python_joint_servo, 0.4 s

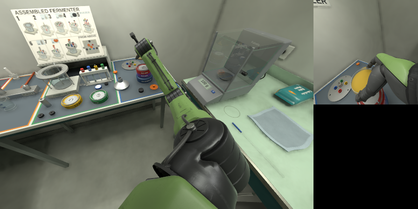R joints 42 42 87 -85 96, 636 -547 189, 74 -8 -67, -10 -99 2, 57, tips 15 -2 125, 15 95 126, 6 45 63, -10 42 56. Torso joints 625. Base. Camera 101 -60 517, 43 -50 -75, -76 -65 0
arm.servo_j([0.740, 0.730, 1.520, -1.480, 1.678])
arm.gripper.move(0.057)
arm.move_thumb(0.015, -0.002, 0.125)
arm.move_index(0.015, 0.095, 0.126)
arm.move_middle(0.006, 0.045, 0.063)
arm.move_ring(-0.010, 0.042, 0.056)
torso.move(0.625)
base.move(0.000, 0.000, 0.000)

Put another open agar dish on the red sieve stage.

arm.servo_j([0.629, 0.728, 1.504, -1.376, 1.745])
arm.gripper.move(0.042)
arm.move_thumb(0.017, 0.009, 0.126)
arm.move_index(0.015, 0.084, 0.127)
arm.move_ring(-0.010, 0.043, 0.056)
